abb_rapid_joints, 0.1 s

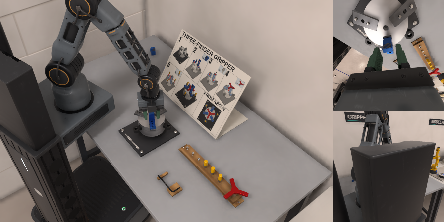R joints 64 18 134 1 27 -110, 200 -287 145, 1 0 -100, 71 -71 1, 36. Torso joints 564. Base. Camera -525 -938 1162, 55 43 -72, 61 -79 -1
MoveAbsJ [64.2,18.0,134.5,0.8,27.3,-109.9], vmax, fine, tool0;
g_MoveTo 35.7;
Set_torso [564.5];
Set_base [0.0,0.0,0.0];

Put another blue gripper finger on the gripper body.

MoveAbsJ [60.5,11.0,134.6,0.6,34.2,-106.0], vmax, fine, tool0;
g_MoveTo 55.8;
